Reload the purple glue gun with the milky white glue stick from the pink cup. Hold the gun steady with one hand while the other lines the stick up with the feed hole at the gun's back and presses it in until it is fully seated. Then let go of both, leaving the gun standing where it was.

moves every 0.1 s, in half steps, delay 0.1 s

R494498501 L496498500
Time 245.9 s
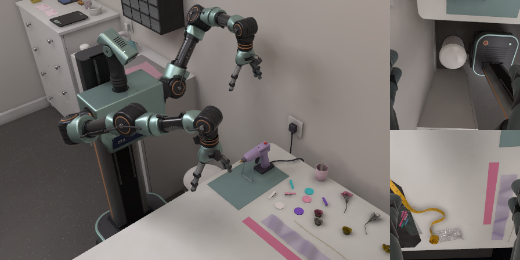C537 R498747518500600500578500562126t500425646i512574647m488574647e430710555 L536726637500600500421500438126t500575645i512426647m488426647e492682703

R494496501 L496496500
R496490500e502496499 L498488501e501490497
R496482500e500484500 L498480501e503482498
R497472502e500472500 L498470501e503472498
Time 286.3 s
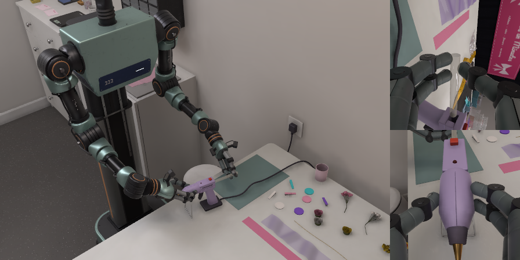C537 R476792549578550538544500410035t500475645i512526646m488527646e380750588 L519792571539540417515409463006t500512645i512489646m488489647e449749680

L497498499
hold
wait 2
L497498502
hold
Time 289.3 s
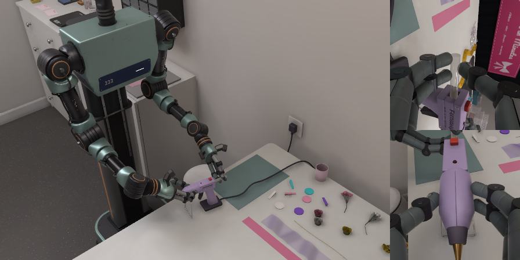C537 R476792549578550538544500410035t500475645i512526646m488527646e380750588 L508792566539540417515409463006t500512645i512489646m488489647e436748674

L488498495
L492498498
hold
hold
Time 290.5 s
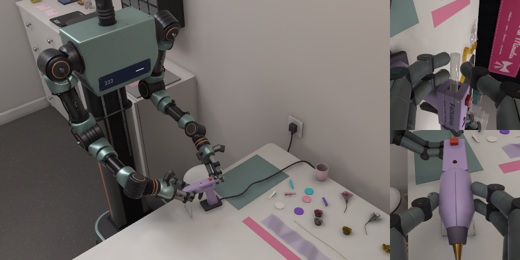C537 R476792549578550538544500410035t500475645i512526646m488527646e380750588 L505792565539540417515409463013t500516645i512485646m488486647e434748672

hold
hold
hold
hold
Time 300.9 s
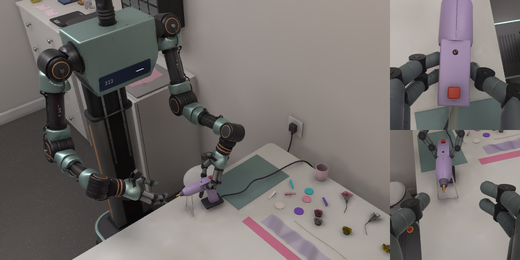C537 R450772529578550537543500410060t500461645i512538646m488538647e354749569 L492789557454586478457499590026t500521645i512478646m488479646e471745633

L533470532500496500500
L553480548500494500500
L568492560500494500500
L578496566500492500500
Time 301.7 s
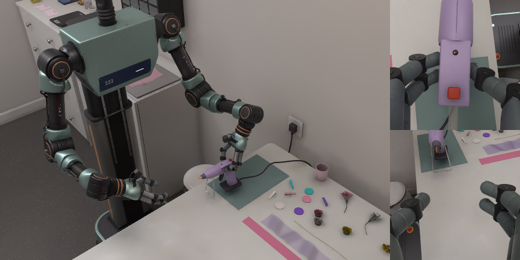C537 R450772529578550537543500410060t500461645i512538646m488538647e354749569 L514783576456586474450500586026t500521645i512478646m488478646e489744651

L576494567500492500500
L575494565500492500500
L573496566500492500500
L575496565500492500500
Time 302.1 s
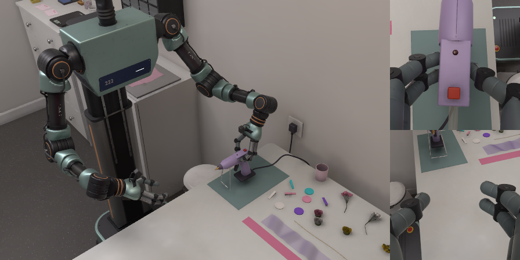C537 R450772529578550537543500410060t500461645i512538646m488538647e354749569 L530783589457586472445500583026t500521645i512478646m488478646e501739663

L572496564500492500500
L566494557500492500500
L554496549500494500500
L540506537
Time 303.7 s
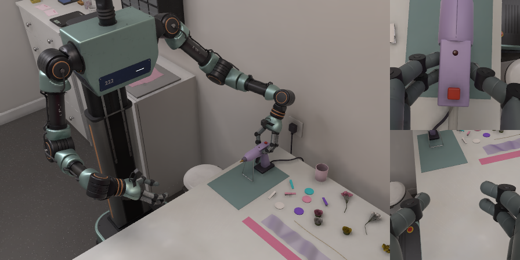C537 R450772529578550537543500410060t500461645i512538646m488538647e354749569 L552791607459586468438500579025t500521644i512478646m488478647e511731671

Lt500501500i500499500m500499500
Lt500502500i500498500m500498500
Lt500502500i500496500m500497500
Lt500503500i500496500m500495500
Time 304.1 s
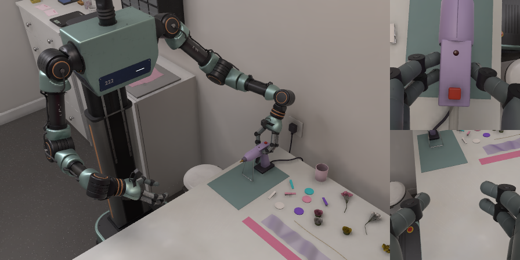C537 R450772529578550537543500410060t500461645i512538646m488538647e354749569 L552791607459586469438500579030t500524645i512477646m488477647e511731671

Lt500510500i500492500m500491500
L498498501t500510500i500493500
Lt500507500
hold
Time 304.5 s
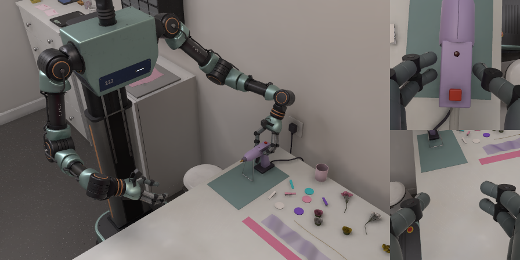C537 R450772529578550537543500410060t500461645i512538646m488538647e354749569 L552791607459586469438500579045t500532645i512470646m488469647e511731671

L498494501t500504501i500495501m500495500
L498484501t500505501i500494501m500494500
L498470501i500495500m500495500
L498452501t500502500
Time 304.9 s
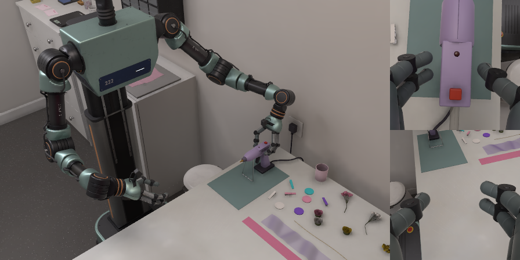C537 R450772529578550537543500410060t500461645i512538646m488538647e354749569 L552790607459586469438500579055t500537646i512465647m488464647e511731671

L495436499
L488428495
L482432490
L477446484
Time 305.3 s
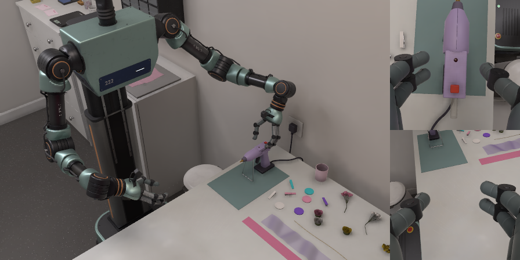C537 R450772529578550537543500410060t500461645i512538646m488538647e354749569 L552779607460586469438500579060t500539646i512462647m488462647e513728675

L476458482
L478472485
L483480491
L491488496
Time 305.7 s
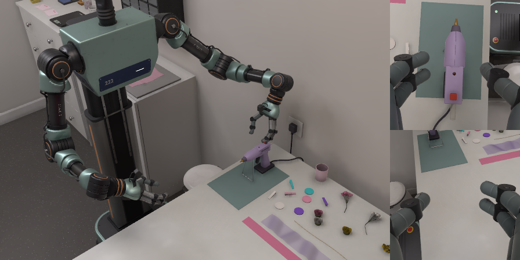C537 R450772529578550537543500410060t500461645i512538646m488538647e354749569 L547770603460586469438500579060t500539646i512462647m488462647e513728676

hold
hold
hold
hold
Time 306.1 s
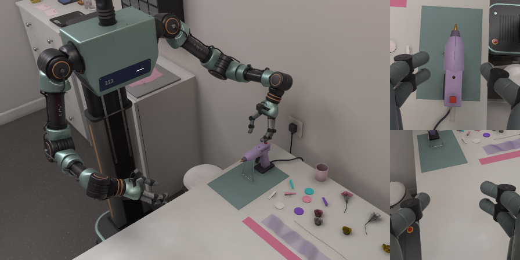C537 R450772529578550537543500410060t500461645i512538646m488538647e354749569 L547769603459586469438500579060t500539646i512462647m488462647e513728676

hold
L495498499
hold
hold
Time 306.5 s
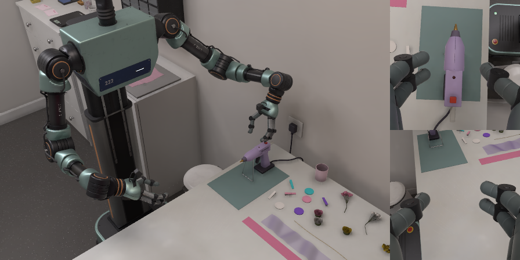C537 R450772529578550537543500410060t500461645i512538646m488538647e354749569 L546769602459586469438500579060t500539646i512462647m488462647e513728676

hold
hold
hold
hold
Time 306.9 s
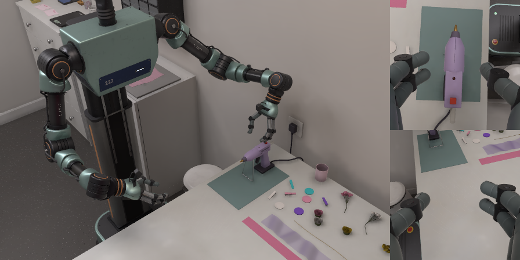C537 R450772529578550537543500410060t500461645i512538646m488538647e354749569 L546769602459586469438500579060t500539646i512462647m488462647e513728676

L498498501
hold
hold
hold
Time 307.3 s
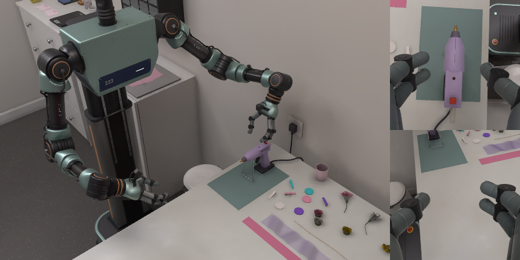C537 R450772529578550537543500410060t500461645i512538646m488538647e354749569 L546769602459586469438500579060t500539646i512462647m488462647e513728676

hold
hold
hold
hold
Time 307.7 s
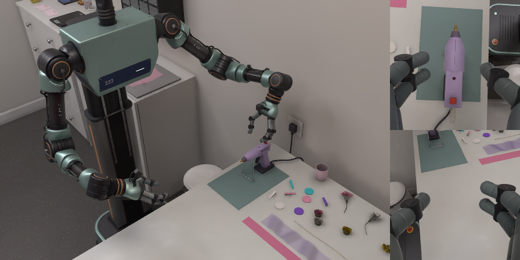C537 R450772529578550537543500410060t500461645i512538646m488538647e354749569 L546769602459586469438500579060t500539646i512462647m488462647e513728676

hold
hold
hold
hold
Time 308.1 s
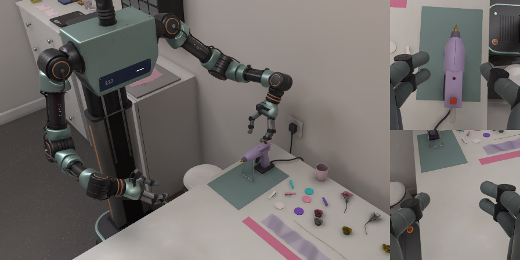C537 R450772529578550537543500410060t500461645i512538646m488538647e354749569 L546769602459586469438500579060t500539646i512462647m488462647e513728676

hold
hold
hold
hold
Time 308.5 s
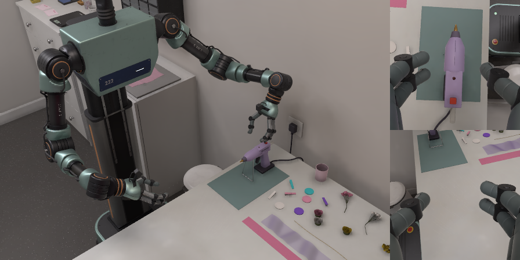C537 R450772529578550537543500410060t500461645i512538646m488538647e354749569 L546769602459586469438500579060t500539646i512462647m488462647e513728676

hold
hold
hold
hold
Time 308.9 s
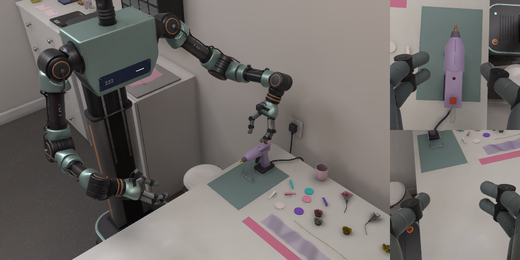C537 R450772529578550537543500410060t500461645i512538646m488538647e354749569 L546769602459586469438500579060t500539646i512462647m488462647e513728676

hold
hold
hold
hold
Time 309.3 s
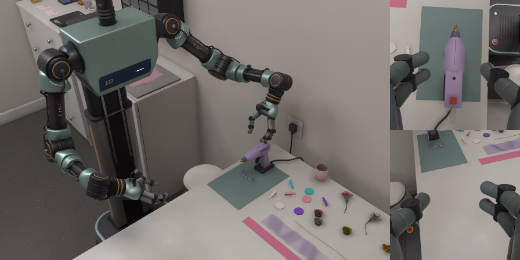C537 R450772529578550537543500410060t500461645i512538646m488538647e354749569 L546769602459586469438500579060t500539646i512462647m488462647e513728676

done
